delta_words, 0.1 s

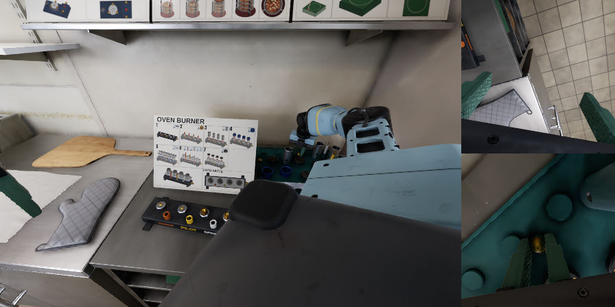R 355 511 705, 10 98 15, 85 0 -53, 18. L -315 198 95, 0 100 0, -57 0 -82, 110. Base. Head -55 36. Camera 538, 0 59 81, 100 0 0

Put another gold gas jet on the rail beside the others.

R up 10 near 1 tipaway 0 close 18 B500500500 E501500
